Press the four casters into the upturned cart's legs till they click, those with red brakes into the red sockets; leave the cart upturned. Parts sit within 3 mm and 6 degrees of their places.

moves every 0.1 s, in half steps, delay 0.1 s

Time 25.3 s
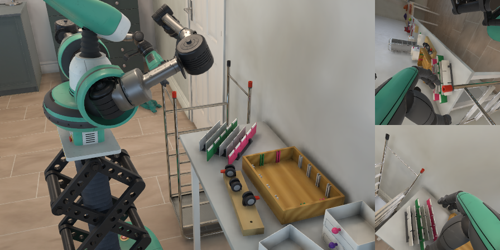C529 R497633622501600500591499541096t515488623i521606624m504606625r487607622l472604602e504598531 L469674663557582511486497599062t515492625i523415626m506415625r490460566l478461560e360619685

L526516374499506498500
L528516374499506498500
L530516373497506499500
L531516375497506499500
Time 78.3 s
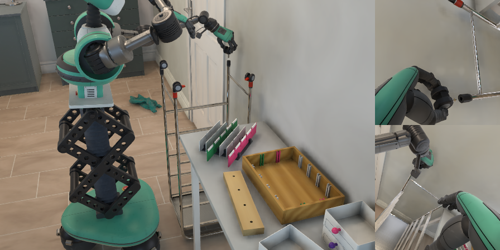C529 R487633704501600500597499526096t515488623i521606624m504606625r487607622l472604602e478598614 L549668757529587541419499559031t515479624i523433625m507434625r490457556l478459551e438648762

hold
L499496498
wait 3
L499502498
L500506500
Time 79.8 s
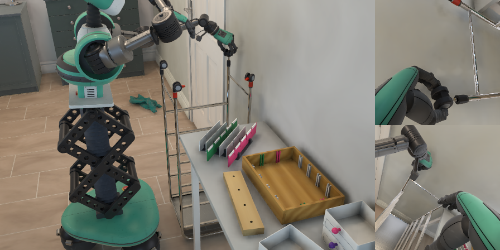C529 R487633704501600500597499526096t515488623i521606624m504606625r487607622l472604602e478598614 L550672757530587541419500559031t515479624i523433625m507434625r490457556l478459551e437650762

L500510500
L498510501
L500506500
hold
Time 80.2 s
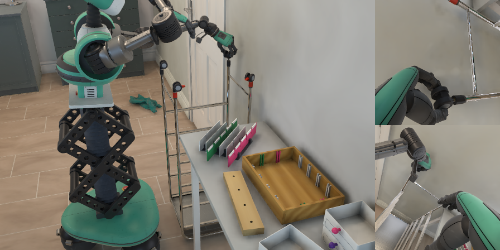C529 R487633704501600500597499526096t515488623i521606624m504606625r487607622l472604602e478598614 L550674757529587541419500559031t515479624i523434625m507434625r490457556l478459551e436651762

L499498498
hold
hold
L500506500t502473492i499512496m499513495r500500501l500500501
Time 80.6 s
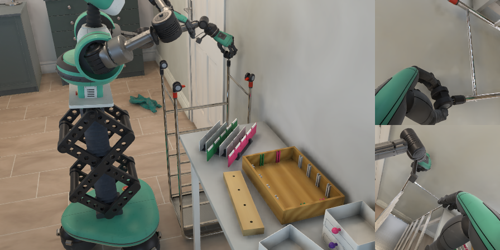C529 R486633704501600500597499526096t515488623i521606624m504606625r487607622l472604602e478598614 L550674757530586541419500559031t515479624i523434625m507434625r490457556l478459551e436651762

L500514500t504459484i498520493m498520491
L500518500t505455480i497522492m498522490
L500516500t505454480i497522492m499523490r500500499
L498516501
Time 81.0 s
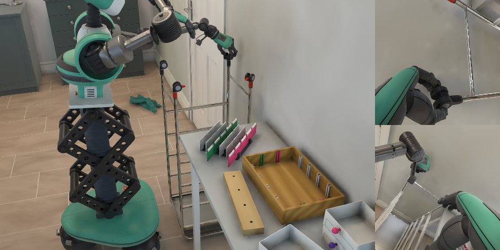C529 R486633704501600500597499526096t515488623i521606624m504606625r487607622l472604602e478598614 L550677757530586541419500559029t514478624i524434625m504434625r490457557l478459552e436653762

L498520501m501522490l500500499
L498526501
L499532503
L499536503
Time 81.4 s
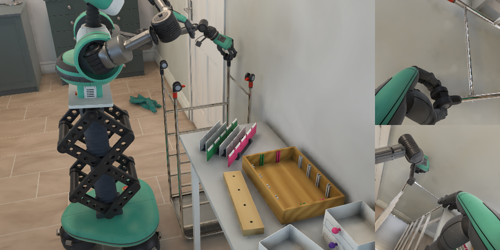C529 R486633704501600500597499526096t515488623i521606624m504606625r487607622l472604602e478598614 L550678757531586541419502558029t513478624i524435625m507434625r490458556l478459551e435654762

L498540504
L499542506
hold
hold
L500532504
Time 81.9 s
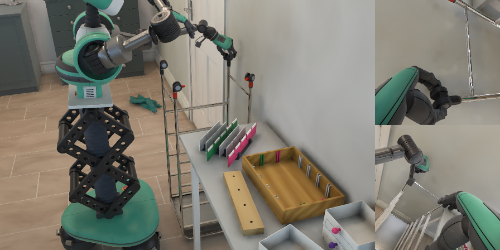C529 R486633704501600501597499526096t515488623i521606624m504606625r487607622l472604602e478598614 L549678757532585541419503558029t513478624i524435625m506434625r490458556l478459551e435654762

L502522503
L501512502
L501504502500502504500
L501498502t507454479i496522491m498523489
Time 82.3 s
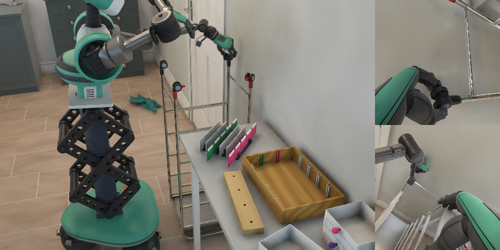C529 R486633704501600500597499526096t515488623i521606624m504606625r487607622l472604602e478598614 L550678757530586541419501558029t514478624i525435625m507434625r490458556l478459551e436653762

L500494500
hold
hold
L501496502t502475493i499512497m504512495
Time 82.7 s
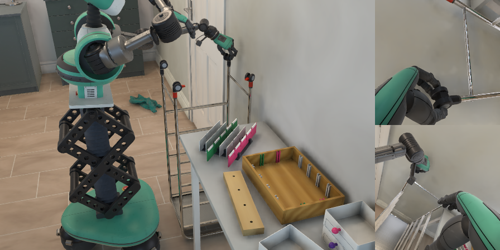C529 R487633704501600500597499526096t515488623i521606624m504606625r487607622l472604602e478598614 L550678757529586541419500559028t514478624i523434625m500436625r490458556l478459551e436653762

L501500502t499500500i500501500m501499500
Lt500501500i500499500m500499500
Lt500501500i500498500m499499500
Lt500501500i500498500m500498500
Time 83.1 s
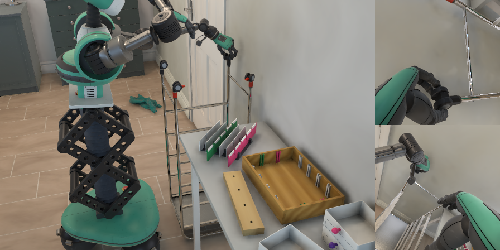C529 R486633704501600500597499526096t515488623i521606624m504606625r487607622l472604602e478598614 L550678757530586541419500559033t514481625i523432625m501433626r490458556l478459551e436653762

Lt500502500i500498500m500497500
Lt500506499i500492500m501492500r500500503l501501503
Li500490500m503490500r500501504
Lt501503500i501493500m503493500r500502507l501502506
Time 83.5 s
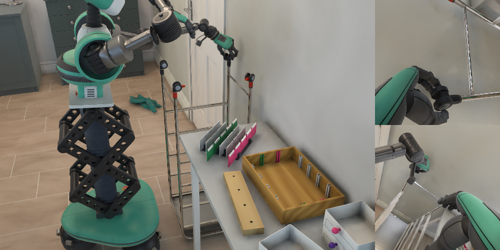C529 R486633704501600500597499526096t515488623i521606624m504606625r487607622l472604602e478598614 L550678757530586541419500559046t514486624i523425625m502425626r490458558l478460553e436653762

L499502498t501500501m503497500l500501504
Lt501498501m502499500r500500503l500500502
Lr500500502l500500502
Lt500499500r500500502
Lm501500500
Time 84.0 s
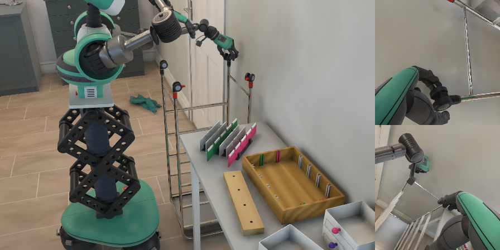C529 R486633704501600500597499526096t515488623i521606624m504606625r487607622l472604602e478598614 L550678757530586541419500559048t515485625i524422625m506422626r490459565l478461558e436653762

L499492498r500500502l501500501
L497478495l501500501
L492460491
L483444489
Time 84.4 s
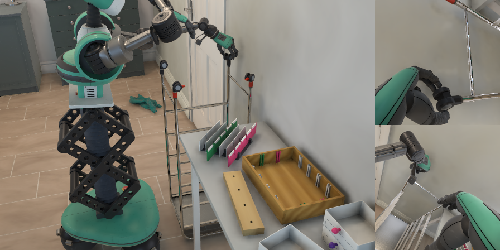C529 R487633704501600500597499526096t515488623i521606624m504606625r487607622l472604602e478598614 L549674756530586541419500559048t515485625i524422625m506422626r490459566l479461559e436652762

L472436490
L456438491e481486529
L452452493e476490532
L460468497
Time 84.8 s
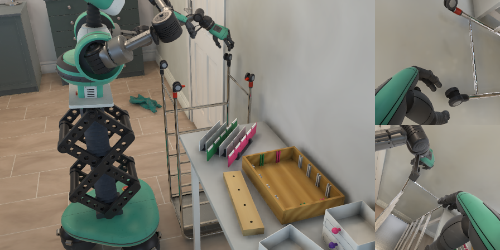C529 R486633704501600500597499526096t515488623i521606624m504606625r487607622l472604602e478598614 L541661754530586541419500559048t515485625i524422625m506422626r490459566l479461559e432649767

L474484500
L488492500
hold
hold
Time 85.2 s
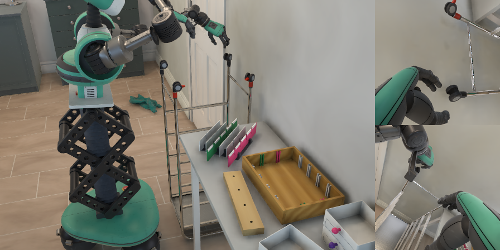C529 R486633704501600500597499526096t515488623i521606624m504606625r487607622l472604602e478598614 L538659754530586541419500559048t515485625i524422625m506422626r490459566l479461559e430649770

hold
hold
hold
hold
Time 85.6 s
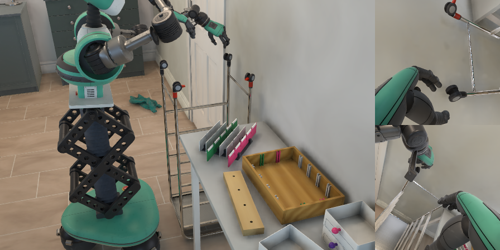C529 R486633704501600500597499526096t515488623i521606624m504606625r487607622l472604602e478598614 L538659754530586541419500559048t515485625i524422625m506422626r490459566l479461559e431649769

hold
hold
hold
hold
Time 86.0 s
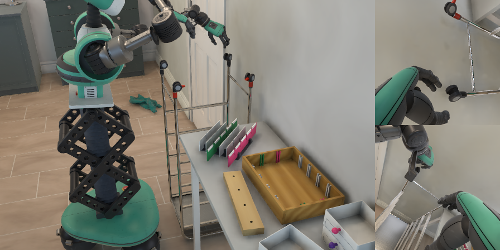C529 R486633704501600500597499526096t515488623i521606624m504606625r487607622l472604602e478598614 L538659754530586541419500559048t515485625i524422625m506422626r490459566l479461559e431649769

done
